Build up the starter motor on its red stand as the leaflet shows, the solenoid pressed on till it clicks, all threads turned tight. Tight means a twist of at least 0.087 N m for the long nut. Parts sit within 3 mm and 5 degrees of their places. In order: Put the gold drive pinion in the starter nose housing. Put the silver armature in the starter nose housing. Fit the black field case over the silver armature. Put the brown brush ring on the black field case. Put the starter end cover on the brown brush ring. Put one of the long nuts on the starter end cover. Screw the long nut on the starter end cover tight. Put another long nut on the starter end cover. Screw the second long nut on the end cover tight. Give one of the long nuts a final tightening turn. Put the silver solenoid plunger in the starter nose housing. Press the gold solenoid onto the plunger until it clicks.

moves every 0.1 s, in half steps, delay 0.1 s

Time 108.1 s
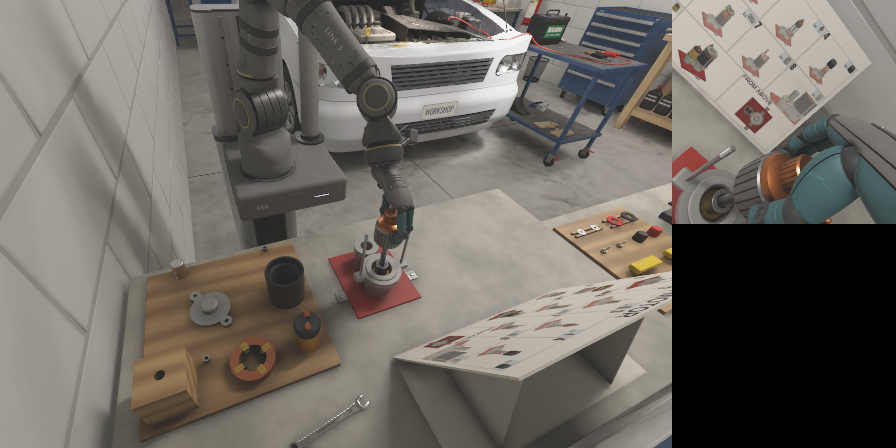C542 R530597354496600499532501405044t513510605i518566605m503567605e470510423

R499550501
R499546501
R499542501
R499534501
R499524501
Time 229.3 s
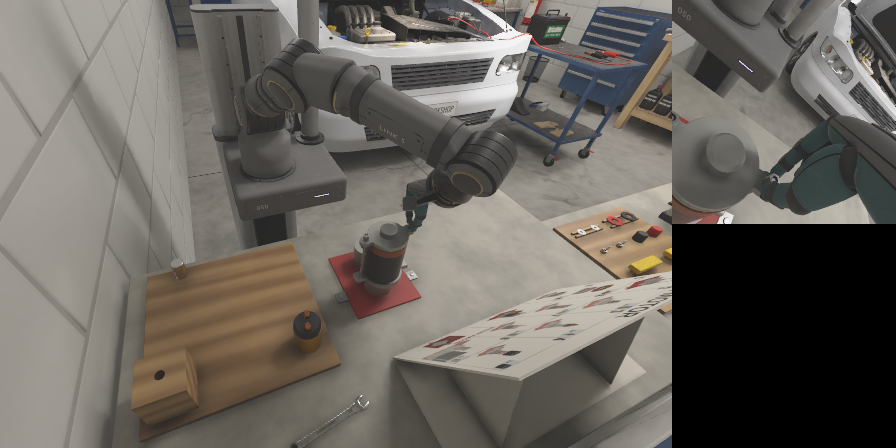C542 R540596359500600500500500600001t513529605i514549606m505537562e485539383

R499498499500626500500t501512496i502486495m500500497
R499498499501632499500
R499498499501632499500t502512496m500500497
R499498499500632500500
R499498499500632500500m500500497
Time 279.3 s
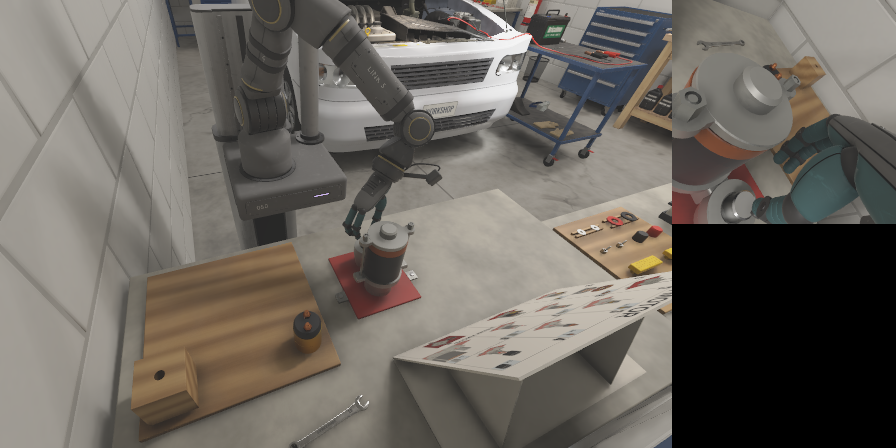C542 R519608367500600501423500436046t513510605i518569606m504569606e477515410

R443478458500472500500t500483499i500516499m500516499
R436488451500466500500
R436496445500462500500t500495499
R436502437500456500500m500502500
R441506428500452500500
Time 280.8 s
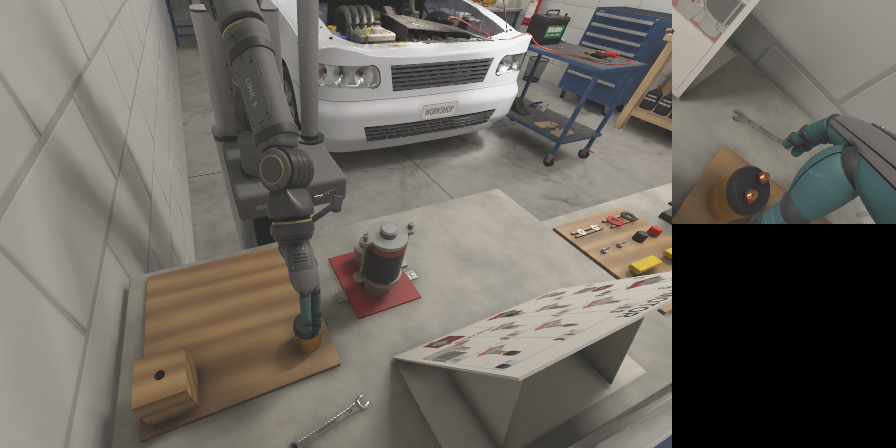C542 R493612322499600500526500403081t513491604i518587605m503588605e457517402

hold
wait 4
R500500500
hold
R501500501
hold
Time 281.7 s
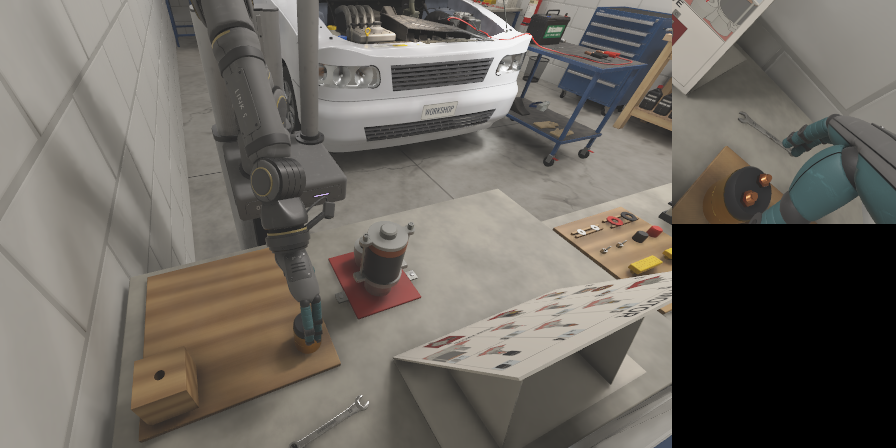C542 R493613321500600500530500404081t513491604i518587605m503588605e457517401

R500500500
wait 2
R500508500t500505500i500493500m500494500
R500518500t500511500i500487500m500488500
R500528500t500513500i500488500m500488500
R500534500t500505500i500499500m500499500
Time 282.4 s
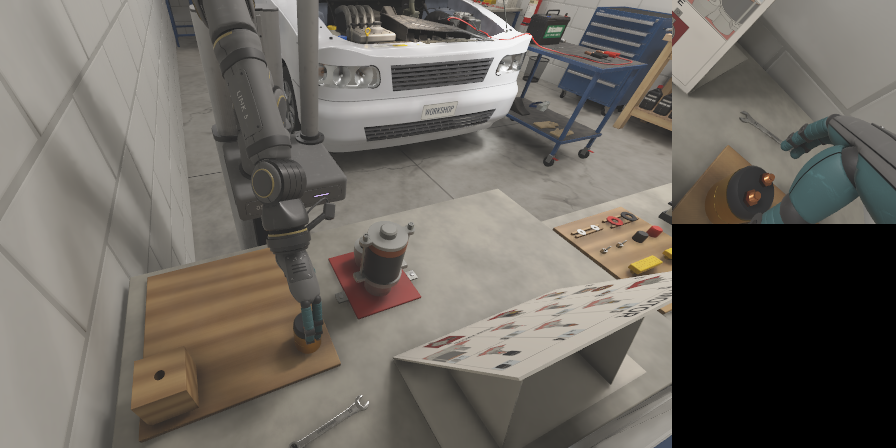C542 R493615321500600500530500405063t513501604i518576605m504578605e459517400

R500536500t500513500i500493500m500496500
R500532500t500503500i500498500m500499500
R500524500t500511500i500491500m500495500
R499516499t500497500i500501500
Ri500502500m500498500
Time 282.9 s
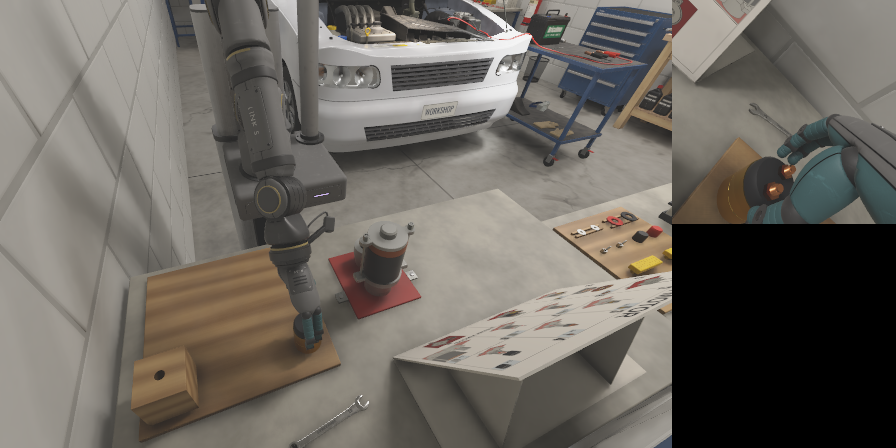C542 R494621322500600500530500405050t513510604i518570605m504575605e465519398

Rt500494500
Rt500497500
R500500500
hold
hold
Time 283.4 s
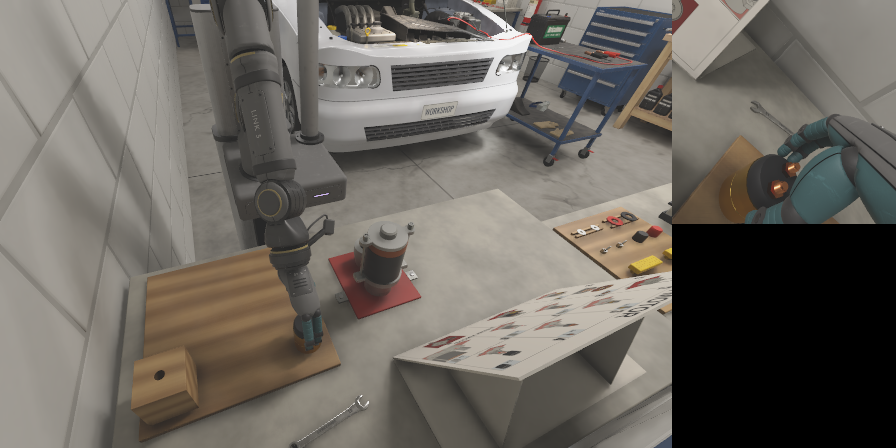C542 R494622321500600500530500405056t513505605i518573605m504574605e466519397

Rt500503500i500497500m500497500
Rt500505500i500495500m500495500
Ri500495500m500495500
Rt500505500i500495500m500495500
Rt500504500i500495500m500495500
Rt500504500i500495500m500495500
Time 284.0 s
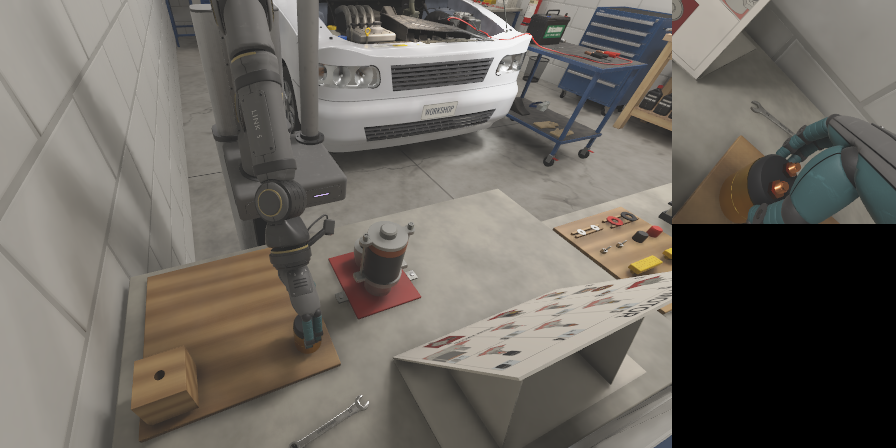C542 R494622321500600500530500405045t513510605i518568605m504568605e466519397

Ri500498500m500499500
Rt501513498i499492499m500497499
Rt501523496i499486498m500494498
Rt502525495i499484497m500492498
Rt502525494i499482496m500490498
Rt502525494
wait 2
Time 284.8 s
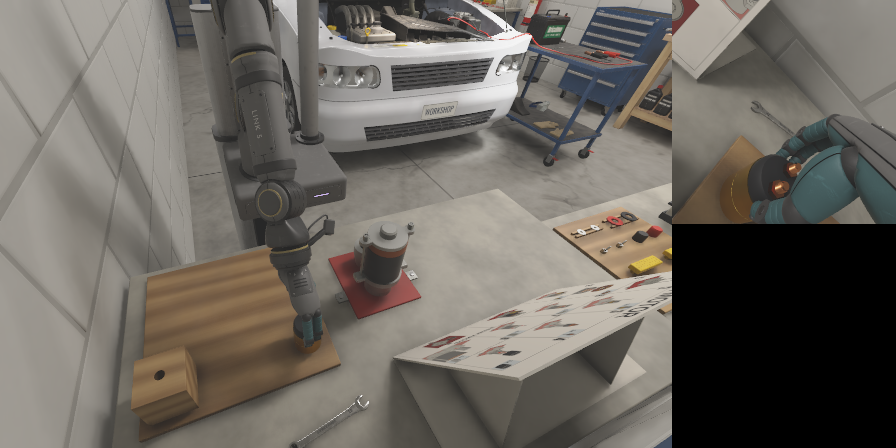C542 R494622322500600500530500405041t513513605i518566605m503566605e466519397

hold
R499478501500514500500e495492514
R499454504500528500500e498482531
R502430513500546500500
R505418527500560500500
R508416541500568500500
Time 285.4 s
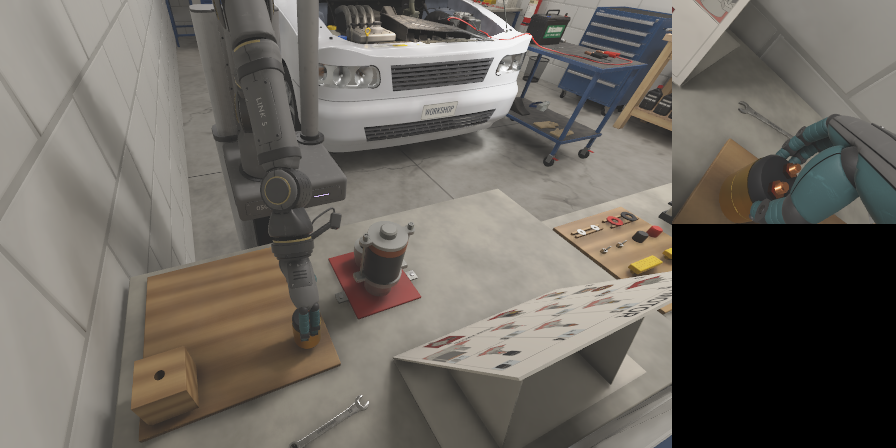C542 R493615323500600500511500401041t513513605i518566605m503566605e466515405

R510418553500572500500
R514422570500574500500
R517424584500574500500
R521424594500572500500
R526426595500568500500
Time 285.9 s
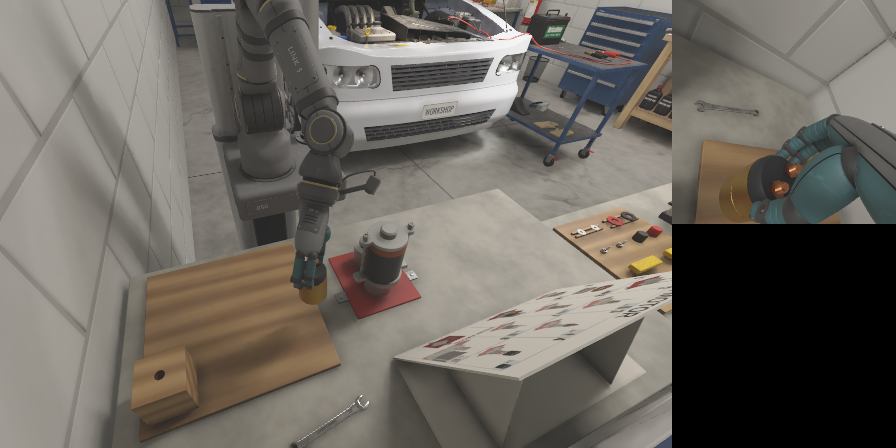C542 R497596339500600500453500412041t513513605i518566605m503566605e467510420

R536430594501560501500
R545432586501552501500
R558432579503544500500
R567434571503538500500
R574440564503530500500
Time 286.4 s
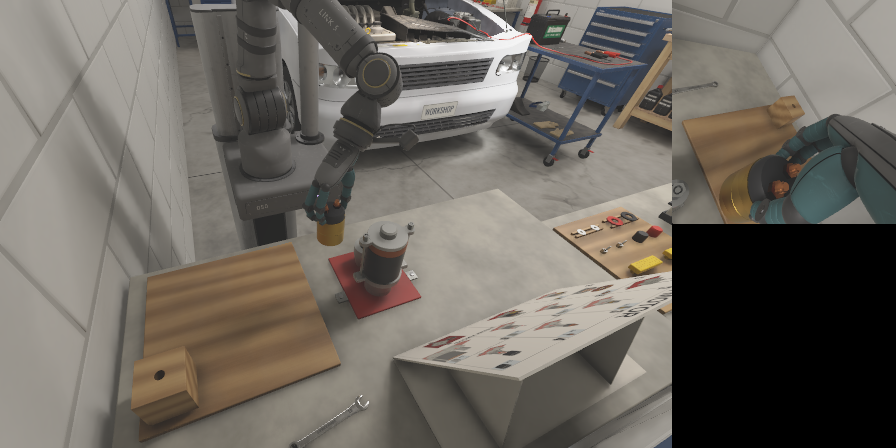C542 R505583356500600499424500435041t513513605i518566605m503566605e468510425

R574450558501524501500
R567468549501516501500
R557486542501512501500
R542510531
R529530522501504499500t500525494
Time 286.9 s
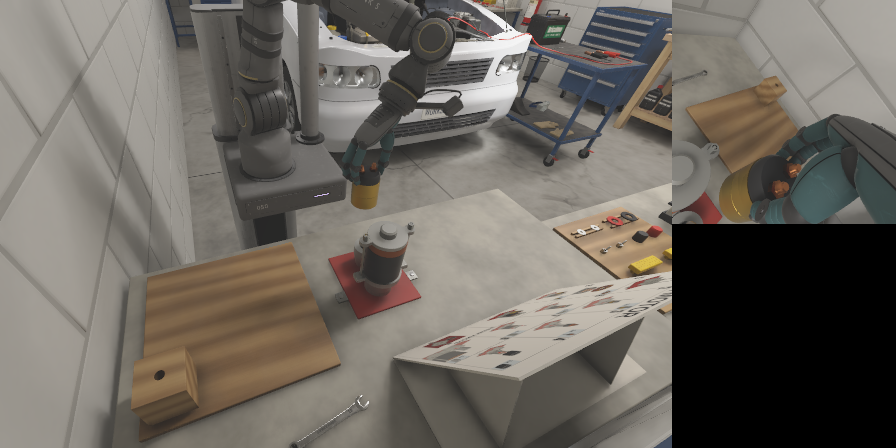C542 R520575368500600500415500447041t513513605i518566605m503566605e474511420

R517554511
R509570505
R501584501500500500500
R499588499
R497584500
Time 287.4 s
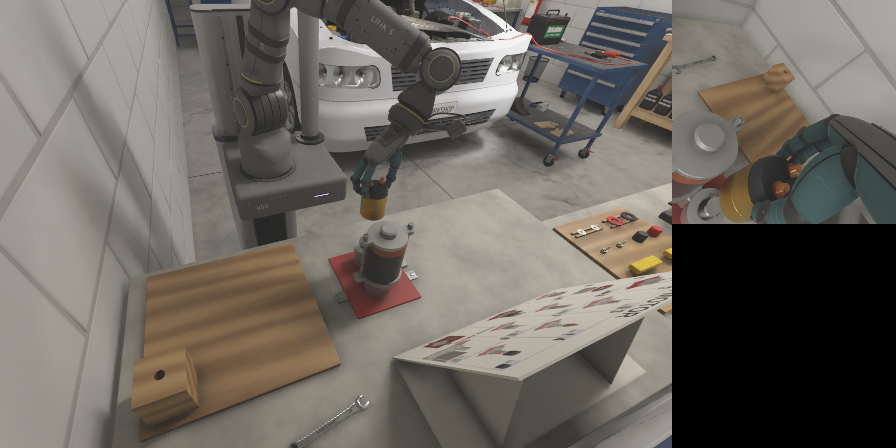C542 R524590371500600500414500448041t512513605i518566605m503566605e479514416

R499574499
R497548500
hold
hold
hold
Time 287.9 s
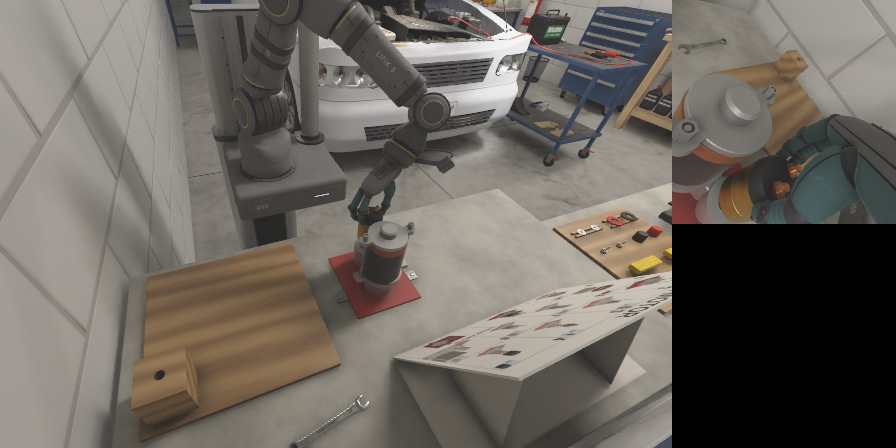C542 R523602371500600500414500448041t512513605i518566605m503566605e482516413

hold
hold
hold
R497494497
hold
Rt503525494
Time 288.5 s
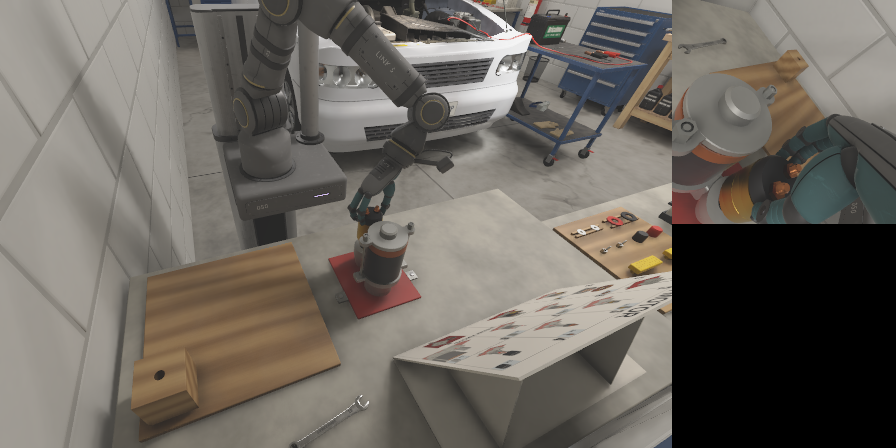C542 R523602371500600500414500448041t512513605i518566605m503566605e482516413

hold
hold
R499504499503500500500
R500512497504500501500
R500522497
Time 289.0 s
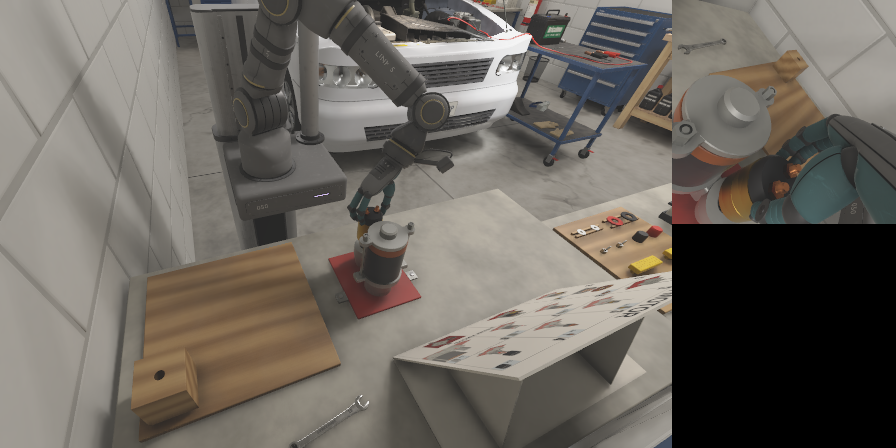C542 R523603370500600501414500448041t513513605i518566605m503566605e482516412

R500526497
R499524499
R497522500
hold
hold
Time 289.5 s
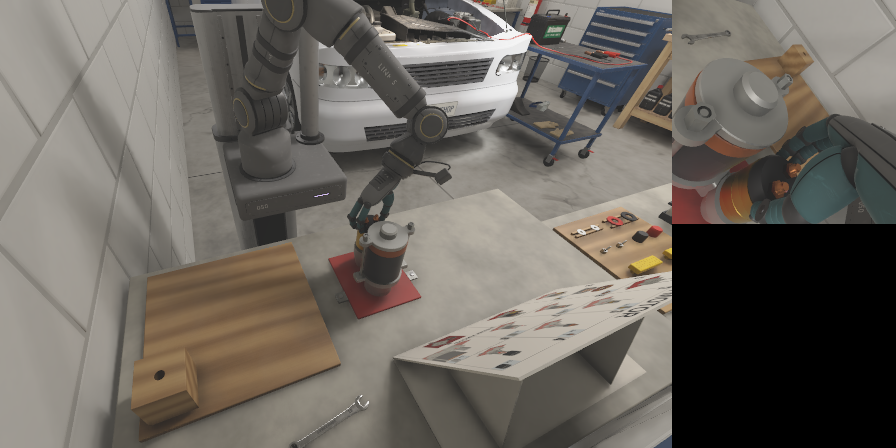C542 R523609370499600502414500448041t513513605i518566605m503566605e485518410

R499498499
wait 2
R499498499500498500500t503537487i499475493m501486496
Rt504545480i499469489m501483494
Rt504545480m501482494
R499498499500498500500t505546478i501467488m502480493
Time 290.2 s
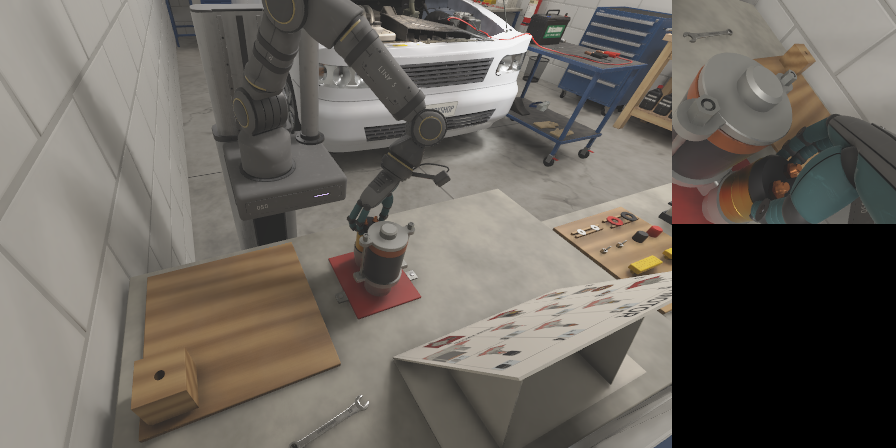C542 R523609370499600502415500448040t513513605i515566605m502566605e485518410

hold
hold
R499506499
R499512499t503547478m502481494
R499520499
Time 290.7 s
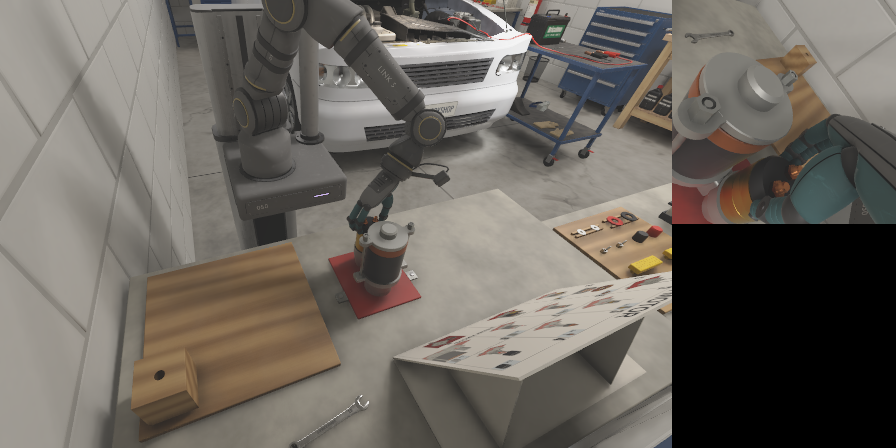C542 R523609370499600501415500447039t514513604i514565605m502565605e485518410

R500526500
R500526500t505547479
hold
hold
R500506500
R500492500
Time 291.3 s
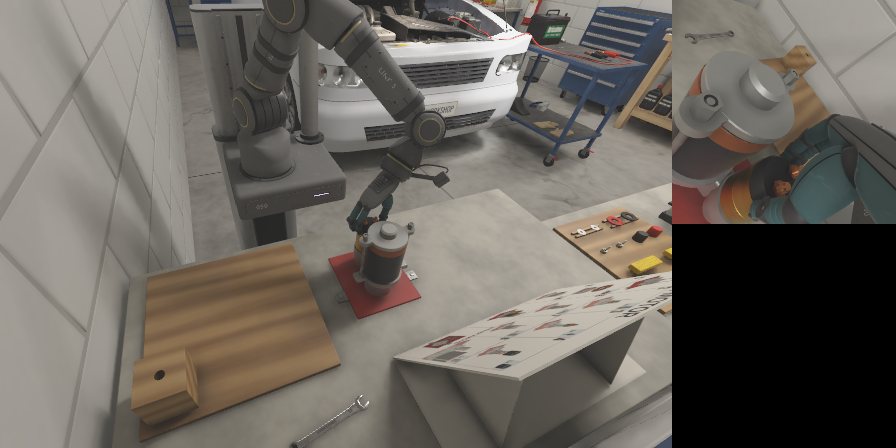C542 R523610370499600501415500447039t514513604i514565605m502565604e485518410

R500490500
hold
hold
R499496501500496500500
R500500500500490500500
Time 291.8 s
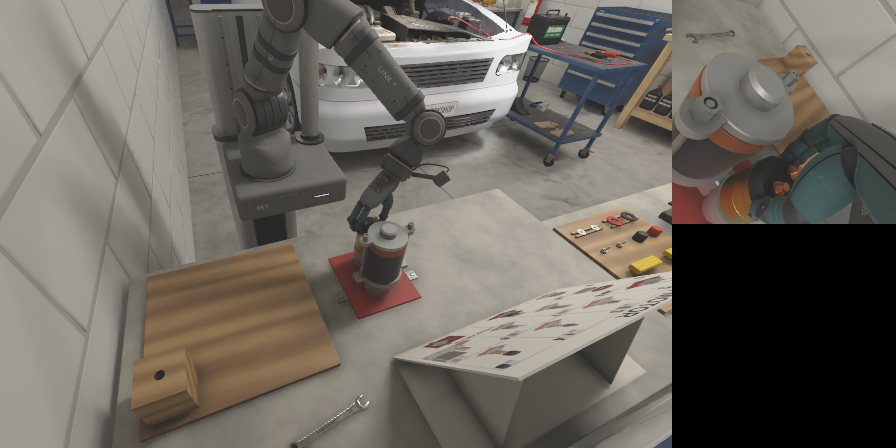C542 R523609370499600502416500446040t514513605i514565605m503565605e484518410

R500500500500488500500
R500500500500488500500
R500500500500492500500
hold
hold
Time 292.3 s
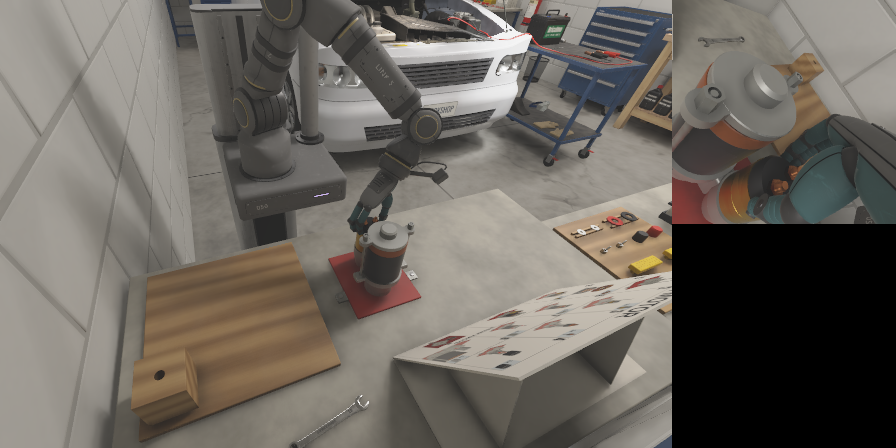C542 R523609370499600502420500440039t517513605i513565605m502565605e484517411

R501494499
R501488499t501547478
R501482499
R500478500
R500476500
R500472500
R499478499
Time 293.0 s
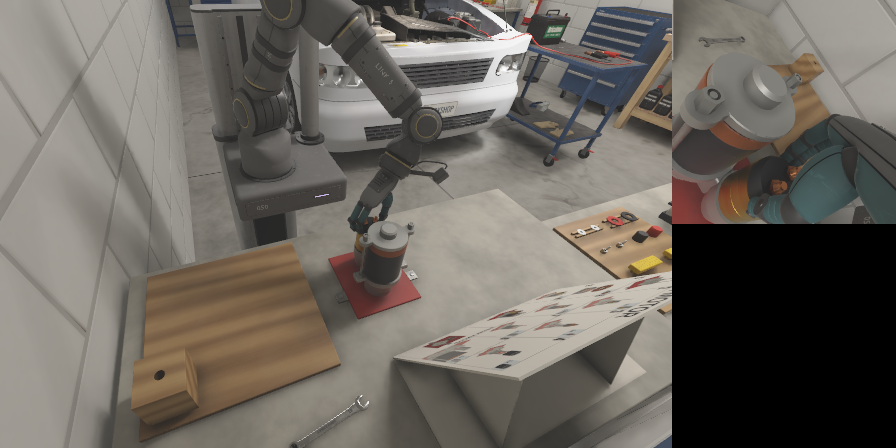C542 R524607370499600502420500440039t516513605i513565605m502565605e483516412

R499488499
R499492499
hold
R499494499
hold
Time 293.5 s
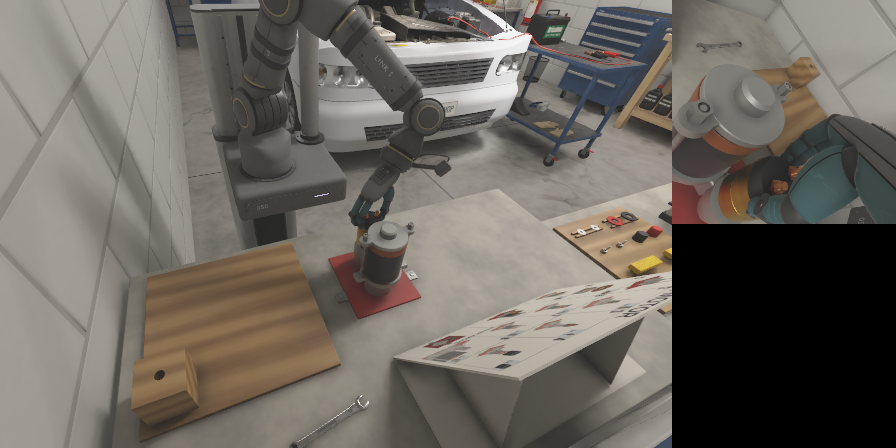C542 R524605370499600502420500440039t516513605i513565605m502565605e482516413

hold
R497500497501492499500
R497504497503486500500
R497508497504486501500
R499510499503490500500
R499514499503494500500
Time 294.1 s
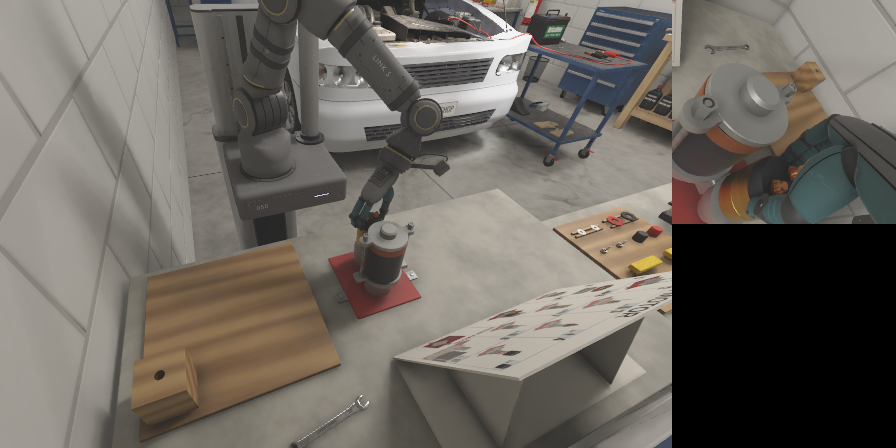C542 R523606370498600503424501435039t516513605i513565605m503565605e482516413

R499514499
R499510499
hold
hold
R499506499
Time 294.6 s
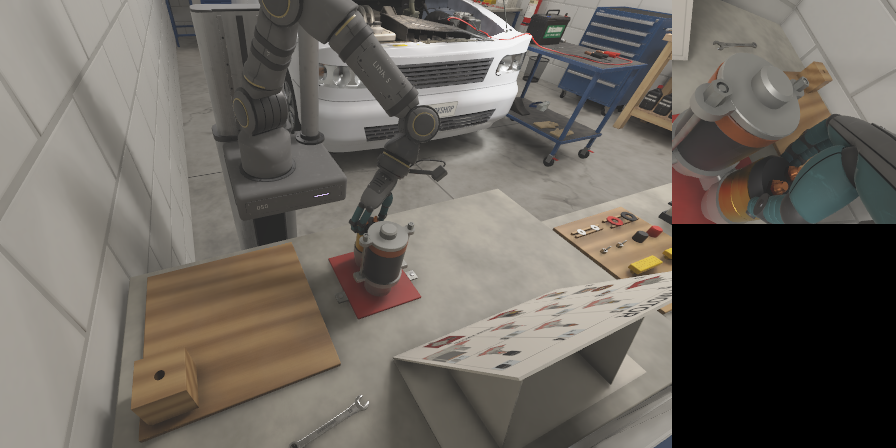C542 R523609370498600504425502433039t516513605i513565605m502565605e483516412

R499512499
R499520499
R499526499e505510483
R499526499
hold
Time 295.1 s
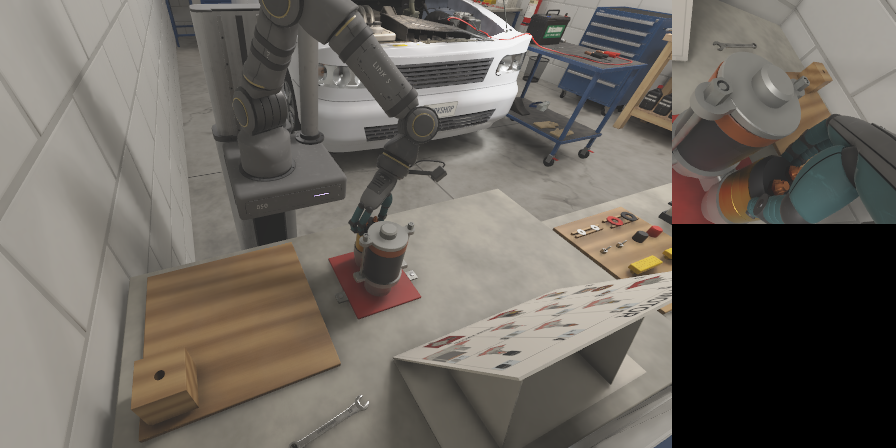C542 R523610370498600503426501433039t516513605i513565605m502564604e483517411

hold
hold
R500506500
R500492500
R499490499
R499490499
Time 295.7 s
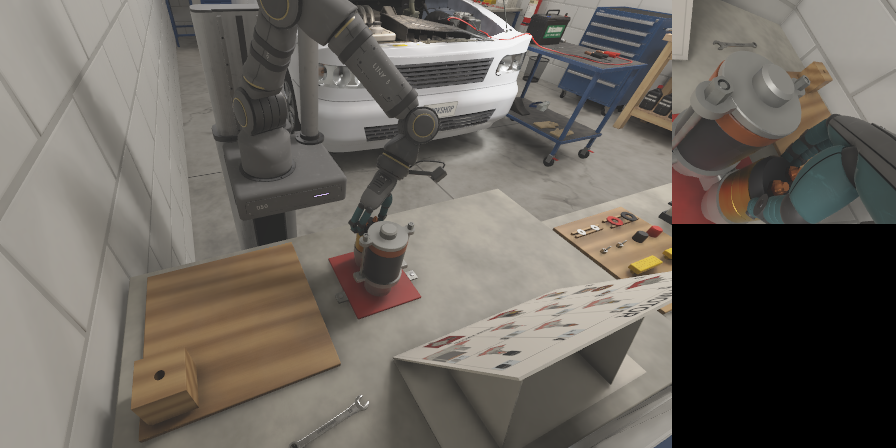C542 R523609370498600504426502433039t516513605i513565605m503564605e482517411

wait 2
R499494499t501538487i504475493m501486496
Rt500514498i502491499m500495499
Rt500499500i499500500m500501500
R500490497i499501500m500501500
R500468500499500499500t500499500i498502500m500502500
R499446501t500499500i499502500m500502500
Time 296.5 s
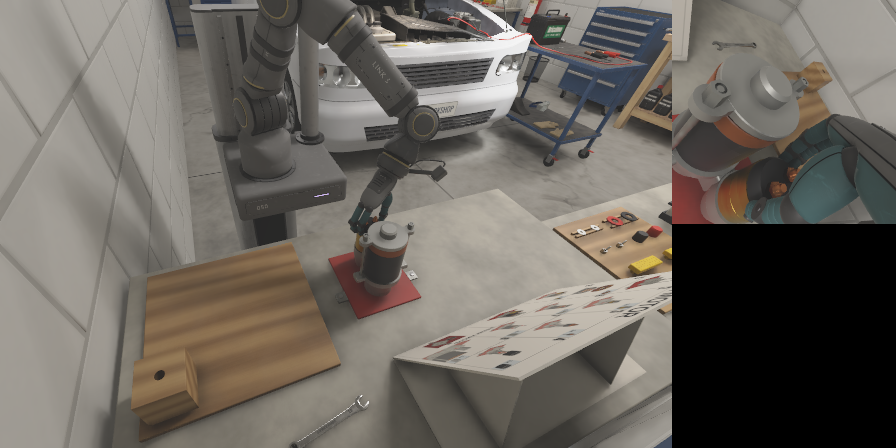C542 R523608370499600504425502433044t516510605i513567605m502566605e481516412

R497426500496500499500t499495499i499506500m500505500
R497420500t498491499i501511500m501510500
R499420499497500500500t497488499i501516500m501515500
R499420499499500499500t498490500i502512500
R499424499499500499500t498495501i502506500m501505500
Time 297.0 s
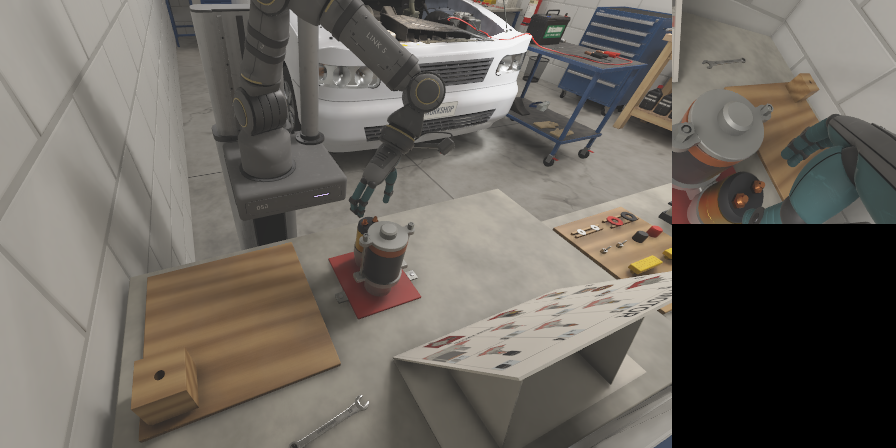C542 R523592370499600502426501433067t514501604i513581605m503579606e476512419

R497430500497500500500i504499500m501500500
R497454500497500500500t499501500i503497500
hold
hold
hold
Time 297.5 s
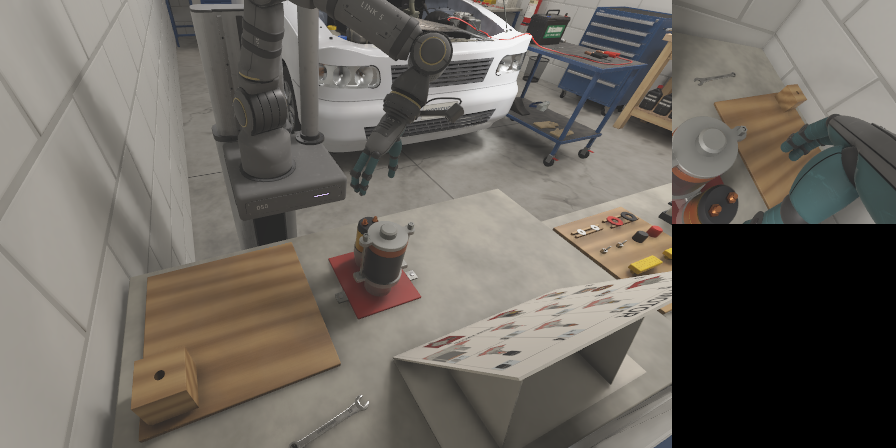C542 R523581370500600500426500433070t513498604i517581605m504581606e473511422

hold
hold
hold
R500500497
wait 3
R499500499
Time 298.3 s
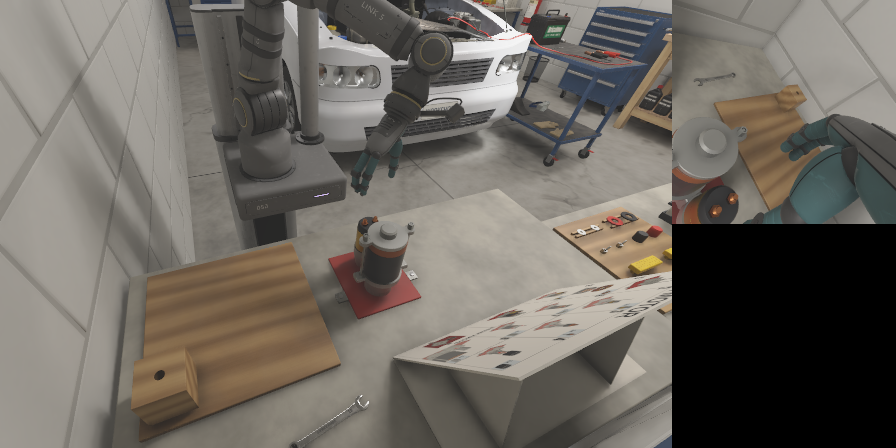C542 R523581370500600500426500433070t513498604i517581605m504581606e473511422

hold
hold
hold
hold
hold
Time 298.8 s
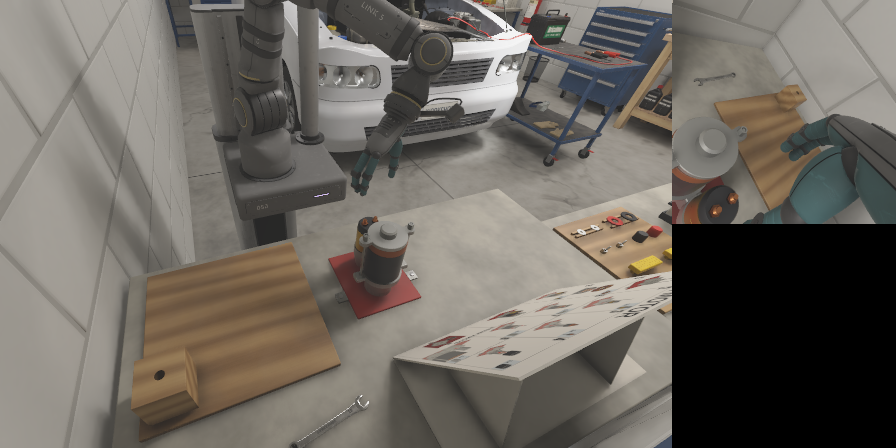C542 R523581370500600500426500433070t513498604i517581605m504581606e473511422

done
